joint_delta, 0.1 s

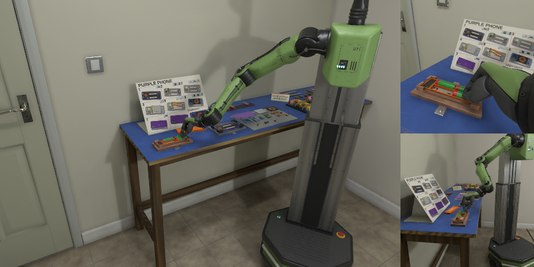R joints -22 55 75 -72 146, 237 -706 52, 21 -44 -87, -59 -77 25, 0, tips 15 40 125, 16 52 126, 6 43 74, -10 41 66. Torso joints 816. Base. Camera 1447 -66 722, -82 -37 -44, -41 91 1

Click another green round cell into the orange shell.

Rt500506498i501493498m500500498r500500499 B500500500
